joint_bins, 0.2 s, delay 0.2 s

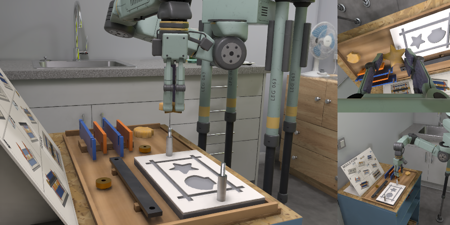R joints 46 104 -76 109 -72 98 -63, 668 87 948, 0 0 -100, 77 64 0, 55. Torso joints 618. Base. Camera 1311 523 1095, -80 -56 -22, -57 82 2

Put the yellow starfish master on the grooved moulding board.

116 129 119 117 125 122 158 98 128 128 128 128
